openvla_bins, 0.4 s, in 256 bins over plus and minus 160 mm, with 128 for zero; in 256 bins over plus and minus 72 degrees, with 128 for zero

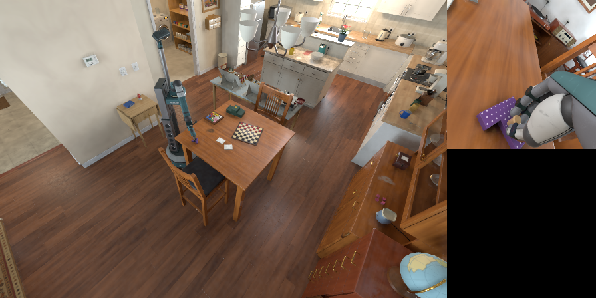R -323 -109 2080, -1 66 75, 40 70 -60, 7, tips 15 36 125, 24 60 125, 7 56 125. Base. Camera 1535, 1 -66 -76

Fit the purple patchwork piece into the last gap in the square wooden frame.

131 118 125 128 127 127 0 128 131 127 128 129 128 128 127 127 128 128 128
